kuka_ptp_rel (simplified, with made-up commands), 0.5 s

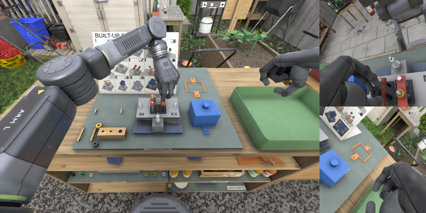R joints 147 80 -116 121 95 -76 27, 369 -326 248, 0 -1 -100, 97 26 0, 9, tips 17 29 107, 18 64 108, 6 44 74, -10 40 66, -21 39 59. L joints 96 2 -84 45 125 -107 -101, 462 -17 147, -1 0 -100, 88 47 0, 14, tips 16 -31 124, 24 -60 126, 6 -60 125, -10 -43 56, -22 -41 51. Torso joints 272. Base. Head 0 45. Camera 71 -4 495, 68 0 -73, 0 -100 0

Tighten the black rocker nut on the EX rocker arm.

R: PTP_REL {A1 0.05, A2 0.13, A3 0.03, A4 0.06, A5 0.01, A6 -0.07, A7 -0.05}
R: GRIP(9.2)
L: PTP_REL {A1 0.69, A2 18.77, A3 -2.23, A4 30.84, A5 -4.21, A6 34.51, A7 49.42}
L: GRIP(24.0)
L: SET_thumb({thumb_x -0.4, thumb_y 11.4, thumb_z 1.2})
L: SET_index({index_x 1.2, index_y -8.5, index_z 1.5})
L: SET_middle({middle_x -0.2, middle_y -7.6, middle_z 1.1})
L: SET_ring({ring_x 0.2, ring_y 1.0, ring_z 0.3})
